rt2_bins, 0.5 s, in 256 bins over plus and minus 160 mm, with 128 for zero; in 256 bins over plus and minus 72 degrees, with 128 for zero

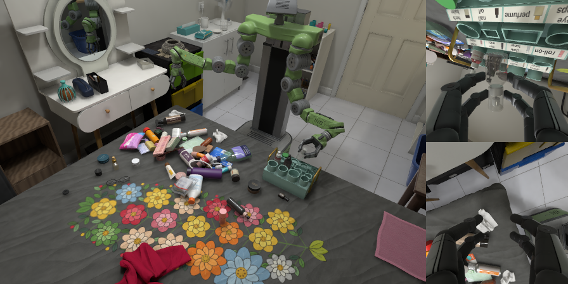R 390 -564 195, 0 0 -100, -94 33 0, 47, tips 19 -32 146, 18 31 146, -18 32 147, -18 -32 146. L 474 482 159, 86 -36 -37, 28 93 -25, 32, tips 18 22 147, 18 -26 147, -18 -20 146, -18 18 146. Base. Camera 1760 779 1163, -64 -46 -62, -61 79 3

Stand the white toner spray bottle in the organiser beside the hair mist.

0 128 128 128 128 128 128 160 128 128 128 128 128 128 128 128 128 128 128 128 179 139 122 146 112 132 220 128 128 128 128 128 128 128 128 128 128 128 128 128 128 128
